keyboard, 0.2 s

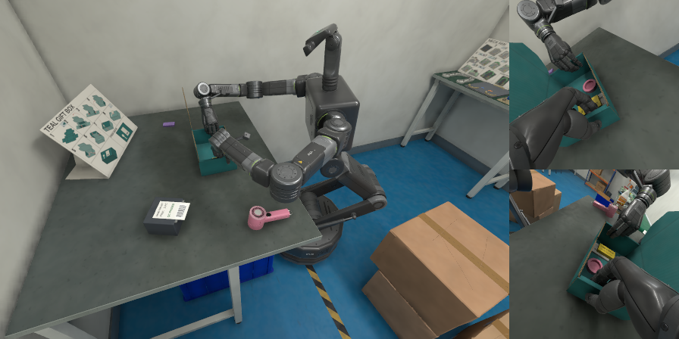R -189 710 1047, 12 99 4, 30 0 -95, 5, tips 16 32 124, 22 51 125, 4 52 125, -13 53 121, -27 52 109. L -111 703 812, 12 99 4, 33 0 -95, 7, tips 16 -39 124, 23 -61 125, 6 -61 124, -10 -40 65, -21 -39 59. Base. Camera 1569, 1 68 73, 100 -2 0

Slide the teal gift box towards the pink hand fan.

R> d21 w18 e7 x5 L> a11 w11 e7 x7 thumb 1 -4 -2 index 0 2 -1 middle 0 2 -1 ring 0 0 -2 little 0 0 -1
